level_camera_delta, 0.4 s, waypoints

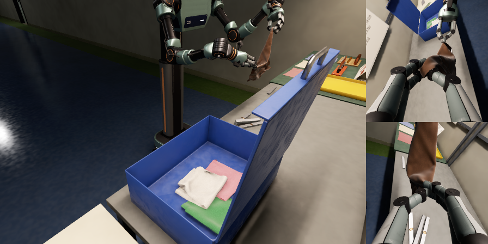R 364 348 1100, 82 46 34, 54 -44 -71, 0, tips 0 1 144, 12 0 146, -12 8 147. L 495 199 1243, -20 56 -81, -60 58 55, 0, tips 0 -2 143, 12 -7 148, -12 -1 145. Base. Camera 1458, 0 54 84, 100 0 0

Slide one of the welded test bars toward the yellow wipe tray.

R522527529514505498501t500522484i500482489m500481489 L490489494500500500500t500475482i500527484m500521487 B500500500
